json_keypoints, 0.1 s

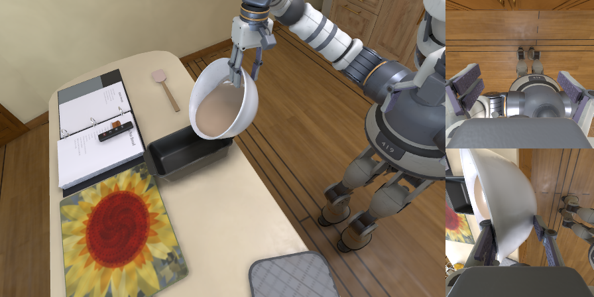R 417 -272 230, 21 -1 -98, -98 0 -21, 48. L 265 96 271, 0 0 -100, 0 -100 0, 120. Camera 660 226 656, -16 -58 -80, -89 43 -13
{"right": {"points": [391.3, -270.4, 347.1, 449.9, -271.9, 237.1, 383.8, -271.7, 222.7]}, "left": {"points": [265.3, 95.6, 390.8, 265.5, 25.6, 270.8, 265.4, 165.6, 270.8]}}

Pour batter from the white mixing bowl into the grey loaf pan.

{"right": {"points": [395.8, -269.7, 355.6, 452.4, -271.1, 245.1, 390.1, -270.8, 231.6]}, "left": {"points": [264.0, 96.3, 391.2, 264.3, 26.2, 271.3, 264.2, 166.2, 271.1]}}
